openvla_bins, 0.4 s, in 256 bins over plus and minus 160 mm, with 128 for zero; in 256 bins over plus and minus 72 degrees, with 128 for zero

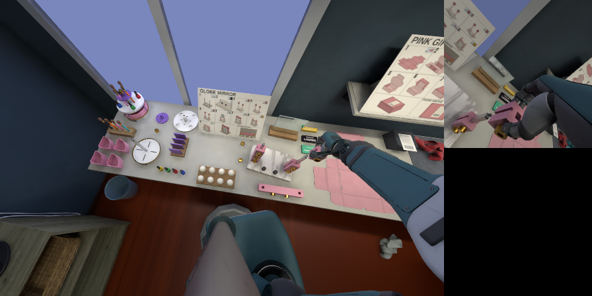R 406 10 615, 15 45 88, 32 -86 39, 36, tips 15 19 125, 24 69 125, 6 69 125. Base. Head 80 67. Camera 913, 0 -39 -92

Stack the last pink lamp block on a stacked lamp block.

129 129 128 128 128 128 54 128 128 128 128 128 128 128 128 128 128 128 131 128 128
